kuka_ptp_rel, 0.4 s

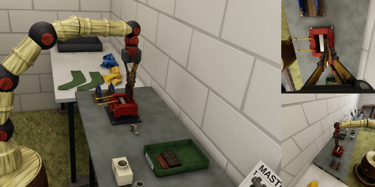R joints 36 13 23 59 0 82 105, 556 -374 198, 2 -2 -100, 63 -78 3, 4. Torso joints 21. Base. Camera -655 -839 757, 86 29 -43, 35 -93 7

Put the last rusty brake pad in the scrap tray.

PTP_REL {A1 8.52, A2 -7.72, A3 4.41, A4 7.20, A5 -0.60, A6 -14.30, A7 -8.47}
GRIP(0.2)
